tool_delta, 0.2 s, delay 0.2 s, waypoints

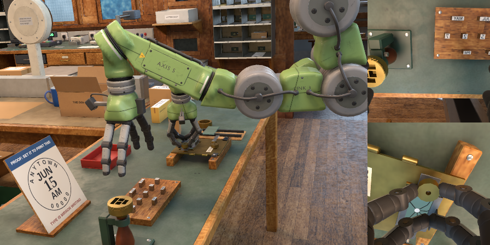R -30 471 1287, 0 98 22, -100 0 -1, 17, tips 18 -17 146, 18 17 146, -18 5 141, -18 -5 141. L -146 351 879, 0 100 0, 33 0 94, 126, tips 18 74 147, 18 -74 147, -18 -74 147, -18 74 147. Base. Camera 535, -2 30 95, 100 7 0

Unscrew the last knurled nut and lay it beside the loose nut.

R507513498475500391485t500515493i500477490m500490496r500510496 L500500500500500500500 B500500500
